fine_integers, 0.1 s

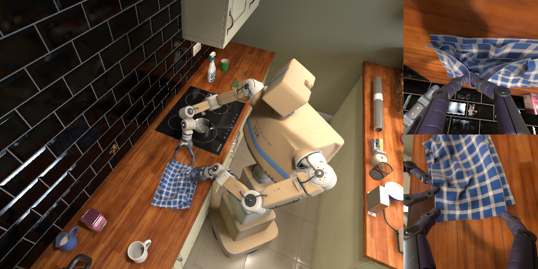R 438 -243 989, 27 40 -88, 63 -76 -15, 110, tips 0 -63 146, 0 63 147. L 427 -132 972, 52 -49 -70, 56 81 -16, 0, tips 0 7 147, 0 -8 148. Camera 625 515 2165, -24 -60 -77, -94 34 3
43849,-24251,98889,-26360,-8943,-5729,10997,0,-6329,14643,0,6328,14685,42673,-13211,97243,6406,23069,-4765,0,0,692,14730,0,-819,14831

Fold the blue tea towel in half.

43870,-24235,98900,-26363,-8947,-5730,10981,0,-6310,14647,0,6407,14662,42499,-13112,96660,6399,23074,-4767,0,0,-524,14187,0,870,14052
